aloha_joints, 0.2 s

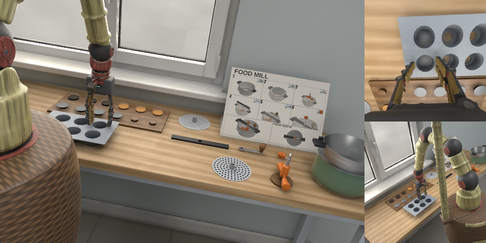R joints -24 32 38 87 1 23 -5, 529 220 59, -1 0 -100, -47 89 0, 63. Torso joints 365. Base. Camera -222 -603 668, 76 46 -47, 57 -81 13
[-0.413, 0.554, 0.664, 1.525, 0.009, 0.399, -0.079, 0.48, 0.365, 0.000, 0.000, 0.000]

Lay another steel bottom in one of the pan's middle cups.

[-0.411, 0.549, 0.657, 1.522, 0.009, 0.414, -0.081, 0.48, 0.365, 0.000, 0.000, 0.000]
